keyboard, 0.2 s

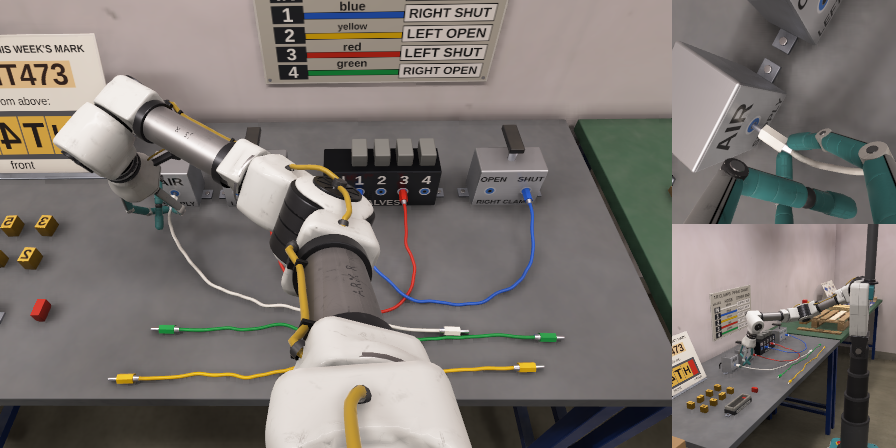R -342 693 609, 0 92 39, -1 39 -92, 36, tips 0 53 154, 9 5 199, -8 5 200. Base. Camera 1594, -1 78 63, 100 2 0

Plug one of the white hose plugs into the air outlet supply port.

> r2 w7 x13
